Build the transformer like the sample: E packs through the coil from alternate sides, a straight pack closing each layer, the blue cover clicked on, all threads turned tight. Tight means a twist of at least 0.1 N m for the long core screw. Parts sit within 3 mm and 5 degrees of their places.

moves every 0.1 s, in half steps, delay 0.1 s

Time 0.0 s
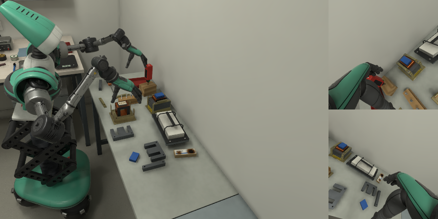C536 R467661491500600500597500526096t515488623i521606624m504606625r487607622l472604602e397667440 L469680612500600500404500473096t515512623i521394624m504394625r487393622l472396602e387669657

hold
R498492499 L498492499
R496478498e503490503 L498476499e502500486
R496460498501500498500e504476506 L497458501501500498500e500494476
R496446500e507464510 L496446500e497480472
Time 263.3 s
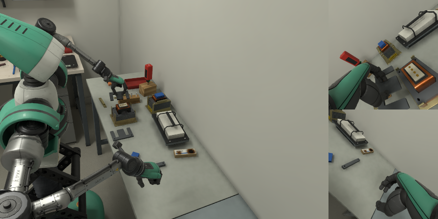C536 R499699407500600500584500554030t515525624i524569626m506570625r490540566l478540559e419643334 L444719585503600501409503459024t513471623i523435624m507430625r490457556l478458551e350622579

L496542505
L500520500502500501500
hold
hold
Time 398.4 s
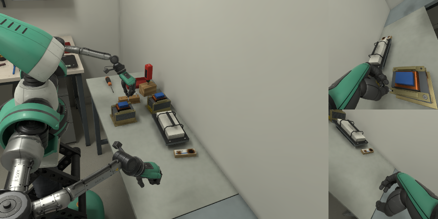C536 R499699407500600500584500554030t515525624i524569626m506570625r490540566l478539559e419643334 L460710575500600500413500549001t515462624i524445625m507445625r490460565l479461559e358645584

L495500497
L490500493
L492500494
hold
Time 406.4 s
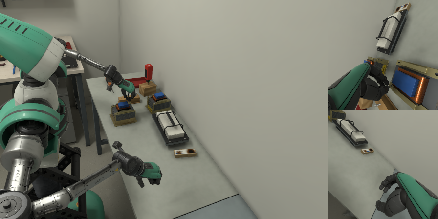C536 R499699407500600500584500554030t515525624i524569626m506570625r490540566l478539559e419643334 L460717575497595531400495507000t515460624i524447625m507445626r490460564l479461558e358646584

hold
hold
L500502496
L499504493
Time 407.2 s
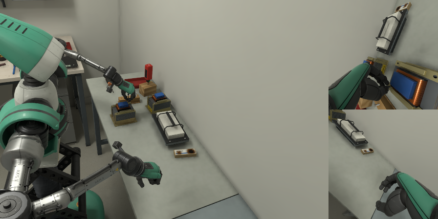C536 R499699407500600500584500554030t515525624i524569626m506570625r490540566l478539559e419643334 L460718574497595531400495507000t515460624i524447625m507445626r490460564l479461558e359647584

hold
hold
L501502503
L502504505
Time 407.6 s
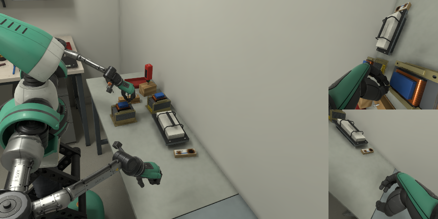C536 R499699407500600500584500554030t515525624i524569626m506570625r490540566l478539559e419643334 L460719574497595531400495507000t515460624i524447625m507445626r490460564l479461558e359647584

L504504506
L503504503
L503504503
L503504503
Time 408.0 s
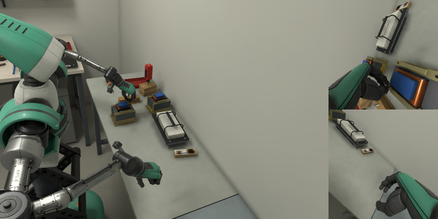C536 R499699407500600500584500554030t515525624i524569626m506570625r490540566l478539559e419643334 L461720575497595530400495507000t515460624i524447625m507445626r490460564l479461558e360647584

L500504500
L499502497
L499504497
L499506497
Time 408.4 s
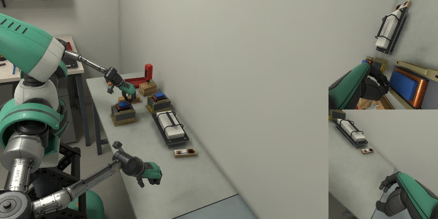C536 R499699407500600500584500554030t515525624i524569626m506570625r490540566l478539559e419643334 L461721575497595531400495507000t515460624i524447625m507445626r490460564l479461558e360647584

L499508497
L498508499
hold
L500502500
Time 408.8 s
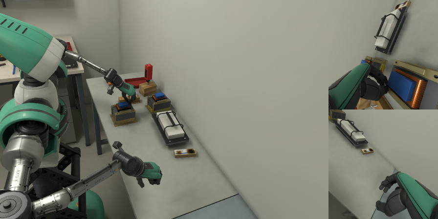C536 R499699407500600500584500554030t515525624i524569626m506570625r490540566l478539559e419643334 L461722575497595531400495507000t515460624i524447625m507445626r490460564l479461558e360648584

hold
hold
hold
Lm500501499
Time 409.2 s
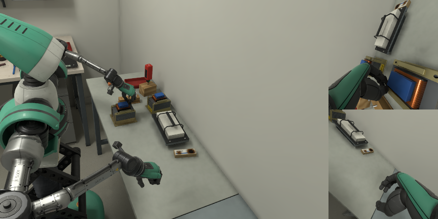C536 R499699407500600500584500554030t515525624i524569626m506570625r490540566l478539559e419643334 L461722575497595531400495507000t515460624i524447625m507445626r490460564l479461558e360648584

Lt499500500m500501500
Lt500501500i500499500m500499500
Lt500502500i500498500m500498500
Lt500502500i500497500m500498500
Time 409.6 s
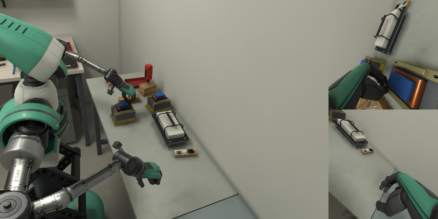C536 R499699407500600500584500554030t515525624i524569626m506570625r490540566l478539559e419643334 L461722575497595531400495507001t515461624i524447625m507444626r490460564l479461558e360648584

Lt500502500i500498500
L499498502t500502500
L497496505t500502500
L497494507497500501500
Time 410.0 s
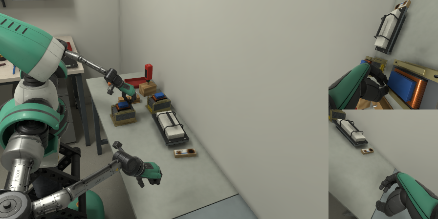C536 R499699407500600500584500554030t515525624i524569626m506570625r490540566l478539559e419643334 L461722575497595531400495507004t515463624i524445625m507443626r490460564l479461558e360648584

L497492505492500498500i500499500m500499500
L500490504486500498500r500500501l500500501
L500490504477502498500i500499500
L500490504472502498500t500500501r500500502l500500501
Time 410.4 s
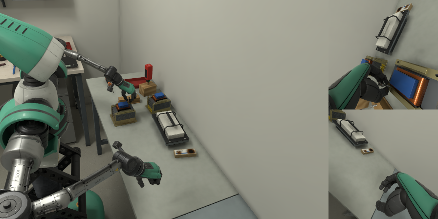C536 R499699407500600500584500554030t515525624i524569626m506570625r490540566l478539559e419643334 L460720576498598518400497508005t515463624i524444625m507442626r490460565l479461559e358646584

L499490506472500498500l500500501
L499492506475500497500i500499500
L500494504479502497500
L499496502487500499500
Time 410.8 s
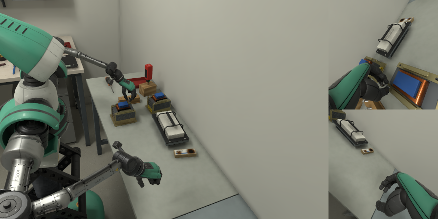C536 R499699407500600500584500554030t515525624i524569626m506570625r490540566l478539559e419643334 L460719576500600501400500509006t515463625i524443625m507442626r490460566l478461559e356644584

L500498500494500499500
L500500500498500499500
L500500500
hold
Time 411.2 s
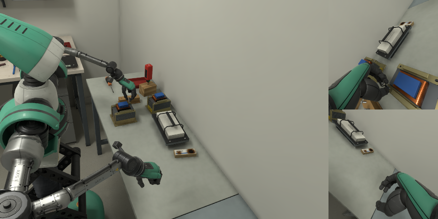C536 R499699407500600500584500554030t515525624i524569626m506570625r490540566l478539559e419643334 L460718576500600500400500509006t515463625i524443625m507442626r490460566l478461559e356644584

L498502499t500498499m499502499
L498506499t500497499r500500499l501500499
L499506502t500499500i500501501m500502500r499500500l501500500
L501504507t500499500i499500500m500501500
L497502505t500499500i500501500r500500499l500500499
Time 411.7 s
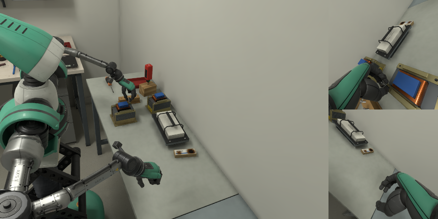C536 R499699407500600500584500554030t515525624i524569626m506570625r490540566l478539559e419643334 L460719576500600500400500509003t515462624i524443626m506444625r490460566l479461559e356645584

L494502499t500501500i500502500r500500501l500500501
L494500493t500501500l500500501
L498500490r500500501l500500501
L503500493
